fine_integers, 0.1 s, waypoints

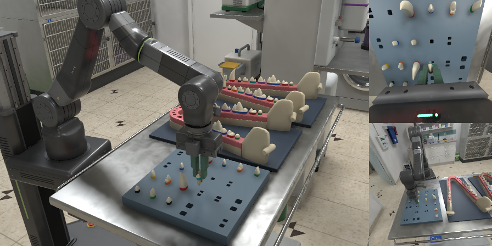R 634 -145 948, 0 0 -100, 99 -11 0, 13. Base. Camera 907 -880 1494, -35 82 -45, 93 37 -5
63357,-14524,94793,-23394,-20915,-19,1271,0,0,0

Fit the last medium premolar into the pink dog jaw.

58836,-2567,98866,-17481,-26107,-8,0,0,-59,-2
